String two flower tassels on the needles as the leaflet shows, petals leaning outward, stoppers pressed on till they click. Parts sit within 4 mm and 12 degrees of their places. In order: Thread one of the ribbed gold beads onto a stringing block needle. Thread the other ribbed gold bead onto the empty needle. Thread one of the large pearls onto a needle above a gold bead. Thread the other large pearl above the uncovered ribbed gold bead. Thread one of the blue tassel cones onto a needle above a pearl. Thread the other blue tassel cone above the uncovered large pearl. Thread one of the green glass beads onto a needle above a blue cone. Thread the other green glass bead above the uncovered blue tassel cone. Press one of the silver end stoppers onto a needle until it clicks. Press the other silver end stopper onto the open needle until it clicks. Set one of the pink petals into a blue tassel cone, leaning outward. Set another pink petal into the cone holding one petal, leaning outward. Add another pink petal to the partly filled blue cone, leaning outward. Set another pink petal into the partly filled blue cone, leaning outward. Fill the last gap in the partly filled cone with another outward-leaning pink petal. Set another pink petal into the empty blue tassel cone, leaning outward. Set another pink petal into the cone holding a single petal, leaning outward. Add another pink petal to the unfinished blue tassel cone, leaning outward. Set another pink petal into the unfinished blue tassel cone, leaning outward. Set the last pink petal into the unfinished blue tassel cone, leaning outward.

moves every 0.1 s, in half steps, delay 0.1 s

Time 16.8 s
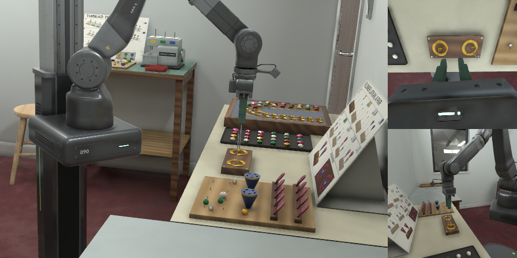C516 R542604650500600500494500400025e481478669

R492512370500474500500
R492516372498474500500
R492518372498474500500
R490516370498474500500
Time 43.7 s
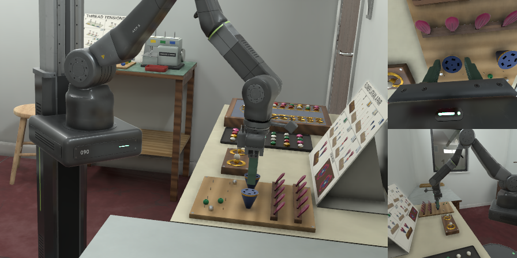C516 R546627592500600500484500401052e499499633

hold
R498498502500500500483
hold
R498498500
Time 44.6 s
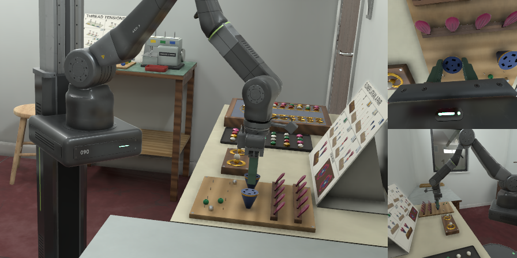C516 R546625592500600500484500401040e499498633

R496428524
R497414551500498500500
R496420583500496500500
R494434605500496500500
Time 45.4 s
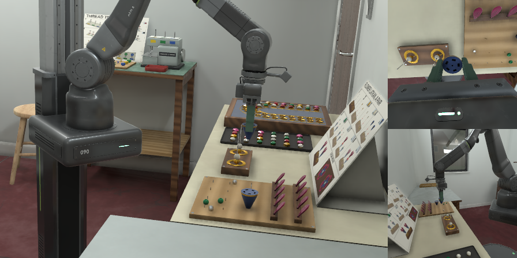C516 R545600626500600500488500401040e483480654

R494476627500496500500
R493484625502496500500
R494498613
R496512593502498500500
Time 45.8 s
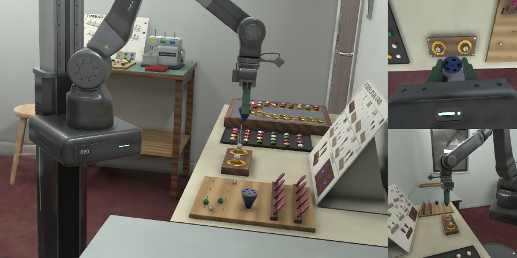C516 R544595656500600499490499400040e476475670

R497524555
R498528520
R498516504
hold
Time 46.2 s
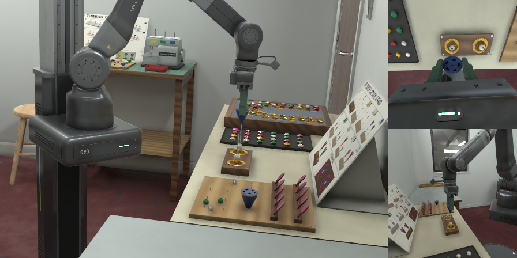C516 R544600664500600500491500400040e478476673

R498500500
hold
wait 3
R500500498
R500504498
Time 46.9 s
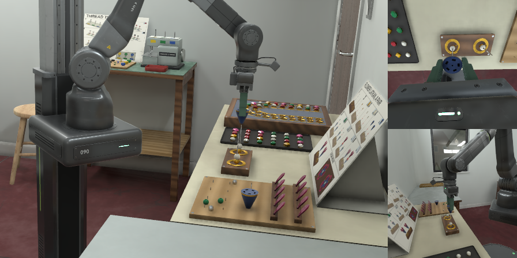C516 R544600664500600500491500400040e478476673

R498508498
R496510500
R498508500
R500508500
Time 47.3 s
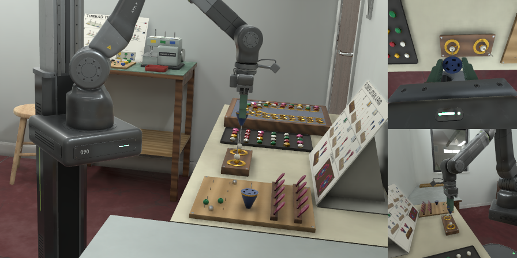C516 R544602664500600500491500400040e480477674

R498508500
hold
R498500498
hold
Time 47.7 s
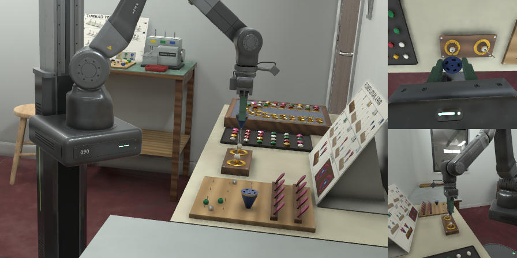C516 R544604664500600500491500400040e481478674

hold
R498516500
R498534500
R498548500
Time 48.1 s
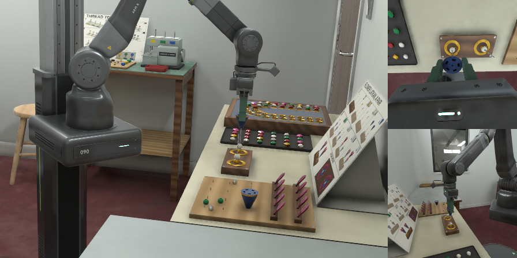C516 R544606664500600500491500400040e483479674

R498550500
R498540500
R498524498500498500512
R498510498
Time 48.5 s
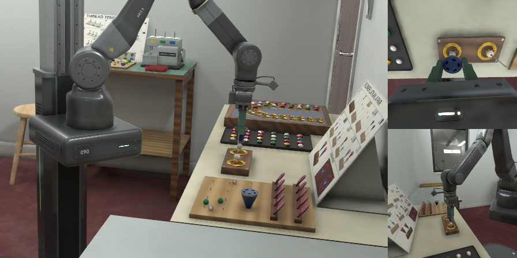C516 R544616664500600500491500400040e490483675

hold
hold
R498498500
hold
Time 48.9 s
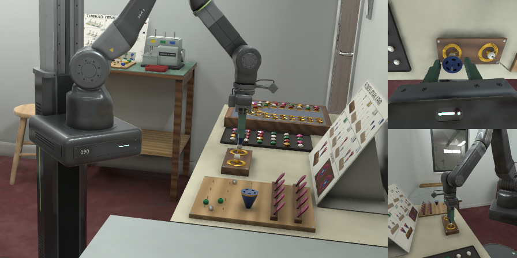C516 R544617664500600500492500400052e490483675

hold
hold
R498480500
R498458496
R498440480500502500500
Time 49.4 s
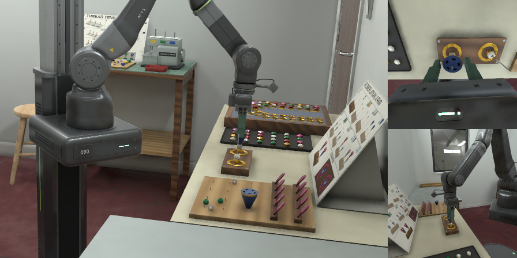C516 R544614664500600500492500400052e487481674

R498436458
R497458420500502500500
R496486388
R496504372500502500500
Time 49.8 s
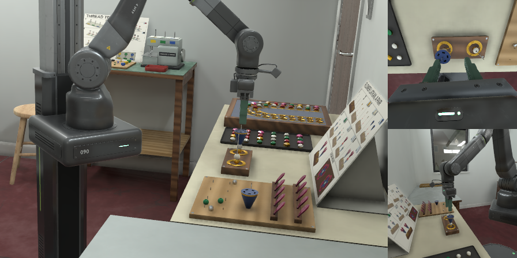C516 R543604654500600500491500400052e482478669

R494512370500504500500
R494514372
R494516372498502500500
R496516372498502500500
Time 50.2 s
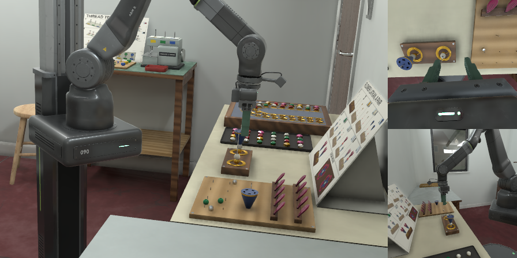C516 R543606622500600501489501401052e486482651

R494518372498502500500
R494518372498504500500
R494516372
R494518374498502498500
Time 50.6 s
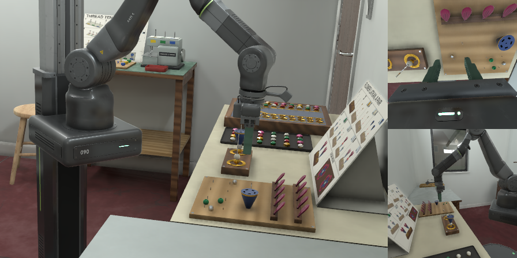C516 R542610597500600500487500401052e489488639

R495520378498502498500
R496526392500502500500
R496534414500502500500
R497534450
